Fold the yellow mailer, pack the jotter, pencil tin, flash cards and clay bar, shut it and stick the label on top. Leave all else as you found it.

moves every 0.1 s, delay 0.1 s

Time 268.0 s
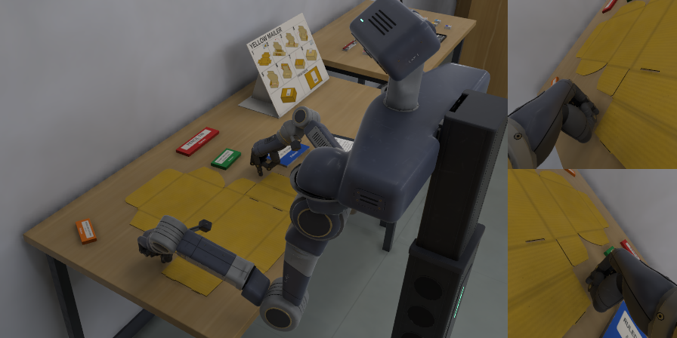C535 R508757622490600501401490505000t521544580i517549625m506544575r490540566l478539560e575735562 L443757520496600508546509412000t521456580i517451625m506457575r490460567l478461560e520737464

R518501482 L518500483
R520501478i500498499 L519500478
R520501476 L519500477i499500500
R520501475i500498499 L519500477
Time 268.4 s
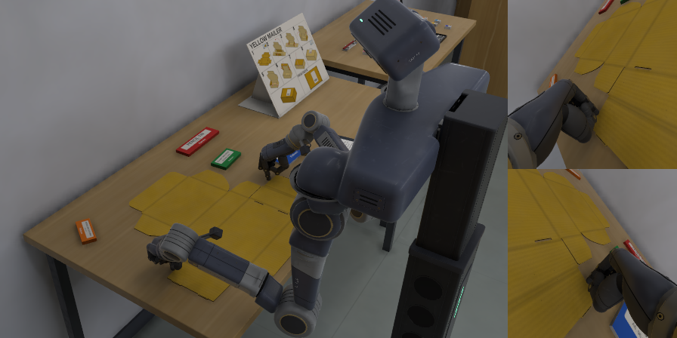C535 R515757615490600501401490505000t521544580i517549625m506544575r490540566l478539560e580737556 L450758513496600508546509412000t521456580i518453624m506457575r490460567l478461560e527738462

R520501475i500498499 L519500477
R519502476i500497499 L519500476
R519502476 L519500476
R520501475 L519500477
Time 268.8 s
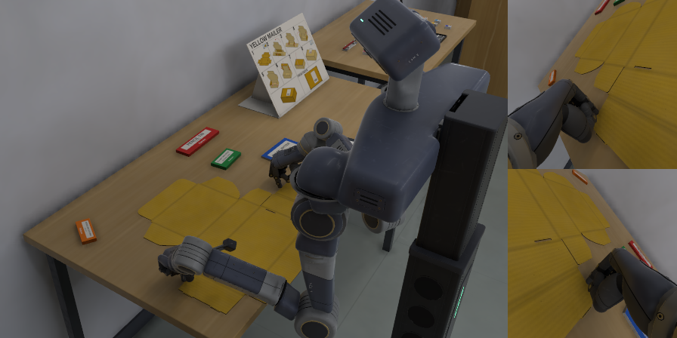C535 R523757605490599501401490505000t521544580i517547624m506544575r490540566l478539560e589738547 L458757503496600508546509412000t521456580i517452625m506457575r490460567l478461560e537738459

R520501475 L519500477
R519501476i500497499 L519501478
R517501479 L517500481
R516501483 L515500484i500502499
